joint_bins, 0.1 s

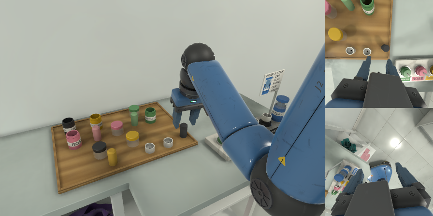R joints 0 38 77 0 -115 10, 637 -213 205, 0 0 -100, -17 -99 0, 94. L joints 23 0 113 1 -99 0, 451 367 103, 23 8 -97, 38 -92 1, 45. Torso joints 764. Base. Camera -103 397 475, 86 6 -51, 8 -100 1

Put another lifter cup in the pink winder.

128 128 128 128 128 128 255 138 130 126 127 128 128 123 128 128 128 128
